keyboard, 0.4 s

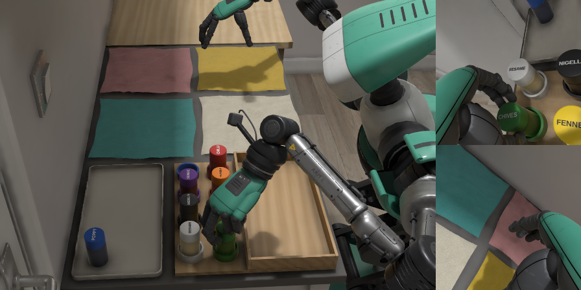R 33 702 1296, 0 100 0, -100 0 -7, 96, tips 15 -12 123, 21 106 124, 4 106 125, -13 107 122, -28 104 102. L 26 783 721, 1 100 0, 79 -1 61, 39, tips 15 -20 124, 24 -74 125, 6 -74 125, -10 -43 56, -22 -41 51. Base. Camera 863, 1 63 78, 100 -1 0

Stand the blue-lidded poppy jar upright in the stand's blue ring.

L> z7 thumb 0 1 0 index -1 0 0 ring 0 3 6 little 0 3 5
